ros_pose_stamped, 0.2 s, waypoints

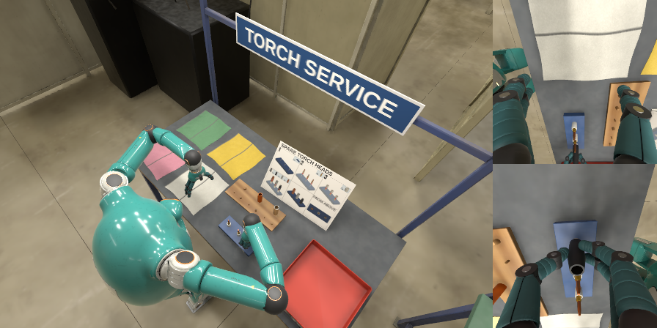R 329 -271 919, -1 3 -100, -100 1 1, 16, tips 0 -17 145, 12 13 145, -12 20 147. L 341 94 988, -1 -1 -100, 100 -10 -1, 126, tips 0 75 145, 12 -74 147, -12 -74 147. Base. Camera 6 -566 2166, 41 41 -82, 70 -71 0
right_pose: {position: {x: 0.3291, y: -0.2708, z: 0.9193}, orientation: {x: -0.704, y: 0.710, z: 0.014, w: 0.009}}
right_gripper: {position: 0.0160}
right_thumb: {thumb_x: 0.0000, thumb_y: -0.0166, thumb_z: 0.1453}
right_index: {index_x: 0.0115, index_y: 0.0135, index_z: 0.1452}
right_middle: {middle_x: -0.0115, middle_y: 0.0195, middle_z: 0.1470}
left_pose: {position: {x: 0.3410, y: 0.0943, z: 0.9879}, orientation: {x: -0.741, y: -0.672, z: 0.008, w: 0.002}}
left_gripper: {position: 0.1261}
left_thumb: {thumb_x: 0.0000, thumb_y: 0.0751, thumb_z: 0.1455}
left_index: {index_x: 0.0115, index_y: -0.0740, index_z: 0.1466}
left_middle: {middle_x: -0.0115, middle_y: -0.0740, middle_z: 0.1466}
base: {forward: 0.0000, left: 0.0000, turn_left: 0.000}

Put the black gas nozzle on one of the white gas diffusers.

right_pose: {position: {x: 0.3291, y: -0.2708, z: 0.9143}, orientation: {x: -0.704, y: 0.710, z: 0.014, w: 0.009}}
right_gripper: {position: 0.0012}
right_thumb: {thumb_x: 0.0000, thumb_y: -0.0082, thumb_z: 0.1423}
right_index: {index_x: 0.0115, index_y: 0.0101, index_z: 0.1445}
right_middle: {middle_x: -0.0115, middle_y: 0.0101, middle_z: 0.1440}
left_pose: {position: {x: 0.3409, y: 0.0944, z: 0.9882}, orientation: {x: -0.741, y: -0.672, z: 0.008, w: 0.002}}
base: {forward: -0.0002, left: 0.0000, turn_left: 0.000}
